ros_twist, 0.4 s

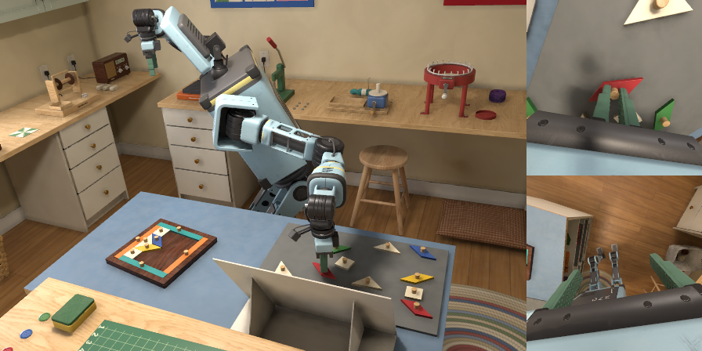R 390 -185 447, 0 0 -100, 0 -100 0, 110. L -119 731 47, -1 0 -100, -13 -99 0, 13. Base. Camera 110 1813 971, -6 -87 -48, -99 11 -8

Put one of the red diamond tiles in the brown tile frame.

right_twist: {linear: {x: 0.000, y: 0.000, z: 0.000}, angular: {x: 0.00, y: 0.00, z: 0.00}}
right_gripper: {position: 0.110}
left_twist: {linear: {x: 0.152, y: -0.058, z: 0.067}, angular: {x: 0.01, y: 0.00, z: 0.49}}
left_gripper: {position: 0.000}
cmd_vel: {linear: {x: 0.000, y: 0.000}, angular: {z: 0.000}}
